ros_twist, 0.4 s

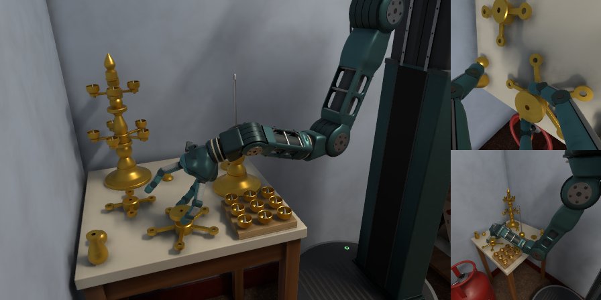R 638 68 783, 55 -1 -83, -78 35 -52, 85, tips 0 -78 153, 12 7 155, -53 30 152. Base. Camera 717 812 1252, -24 -88 -41, -96 28 -3

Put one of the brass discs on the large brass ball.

twist: {linear: {x: 0.001, y: 0.000, z: 0.073}, angular: {x: -0.02, y: -0.03, z: 0.00}}
gripper: {position: 0.070}
thumb: {thumb_x: 0.000, thumb_y: 0.000, thumb_z: 0.000}
index: {index_x: 0.000, index_y: 0.000, index_z: 0.000}
middle: {middle_x: 0.000, middle_y: 0.000, middle_z: 0.000}
cmd_vel: {linear: {x: 0.000, y: 0.000}, angular: {z: 0.000}}
